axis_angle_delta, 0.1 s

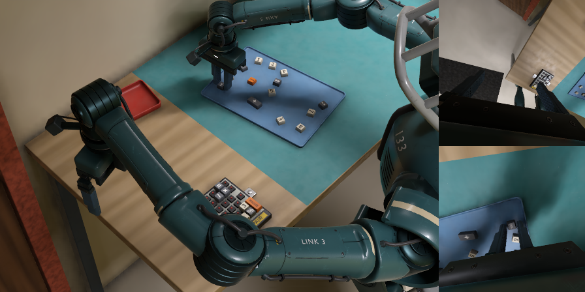R 620 -201 21, 0 0 -100, 99 -17 0, 23. L 536 339 306, 0 0 -100, 0 -100 0, 110. Base. Camera 0 896 1340, 31 -54 -78, -88 -48 -2

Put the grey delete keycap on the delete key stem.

right position: 0.0 0.0 -0.5; rotation: 0.00 -0.58 0.81 0.1
left position: 0.0 0.0 0.0
base: 0.0 0.0 0.0
